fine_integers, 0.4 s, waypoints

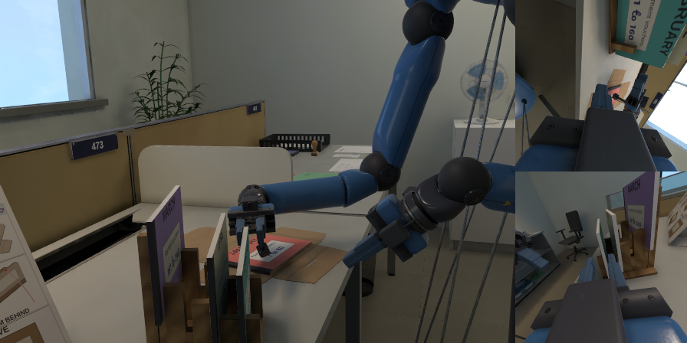R 530 68 873, 9 100 -3, 99 -9 -5, 26. L 361 168 856, 69 -33 -64, 58 -29 77, 0. Base. Camera 563 948 1176, -6 -98 -20, -100 7 -4
52999,6772,87276,-13257,-11447,-12219,2633,36069,16833,85641,19861,12380,5848,0,0,0,0

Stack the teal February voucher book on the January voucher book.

53960,13677,87527,-12744,-11717,-12671,2633,36040,16805,85661,19859,12373,5849,0,-4,7,1
